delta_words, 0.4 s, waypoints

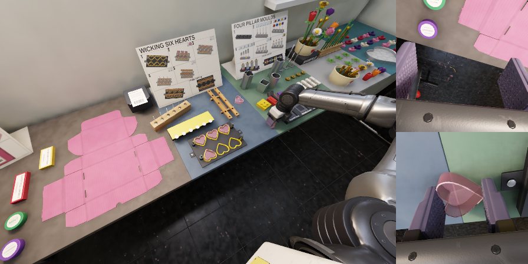R 386 593 439, 0 100 0, 88 0 48, 43. L -603 355 49, 0 100 0, 79 0 61, 94. Camera 1398, 0 85 53, 100 0 0

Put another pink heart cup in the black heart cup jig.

R left 2 up 24 near 1 close 7 L right 0
